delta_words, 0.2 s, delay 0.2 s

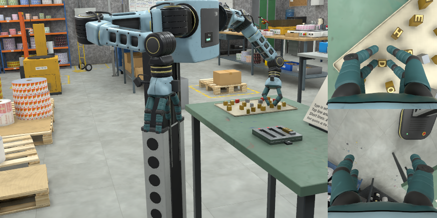R -13 298 1001, 0 100 0, 46 0 89, 112, tips 19 -66 131, 19 66 131, -19 66 131, -19 -66 131. L 549 474 1863, -18 90 -39, -91 -1 41, 16, tips 19 16 131, 19 -16 131, -19 -17 132, -19 17 132. Base. Camera 1369, -1 25 97, 100 4 0

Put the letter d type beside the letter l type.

R right 0t500500500i500500500m500500500r500500500 L up 17 close 1t500499500i500499500m500504498r500496499 B500500500
